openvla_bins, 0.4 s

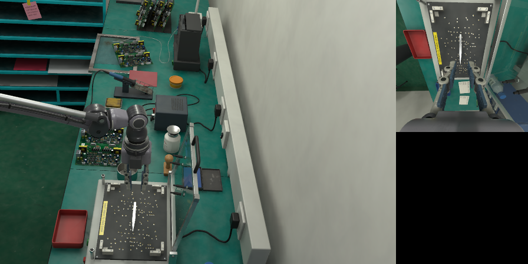R -175 147 1260, -9 78 62, 99 4 9, 26. Camera 1911, 13 -77 -63

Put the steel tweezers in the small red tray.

120 167 160 128 124 132 64
